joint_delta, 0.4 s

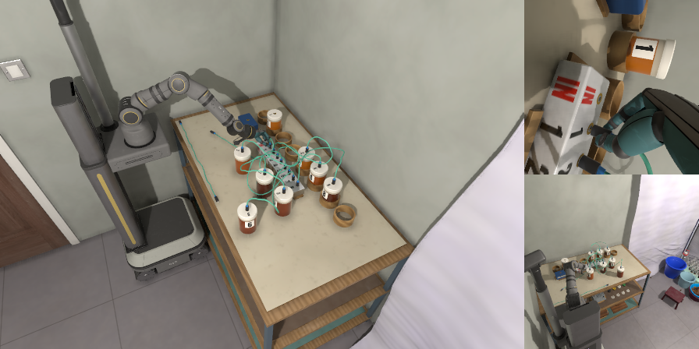R joints 10 58 -23 84 -52 -31 -9, 637 -243 73, 47 -59 -66, 77 64 -4, 0, tips 14 31 104, 13 51 107, 6 38 53. Torso joints 567. Base. Camera 58 -1353 1187, 30 61 -73, 90 -43 0

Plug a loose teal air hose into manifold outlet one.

R504513502493503498498499t504532482i508466480m500500499 B500500500
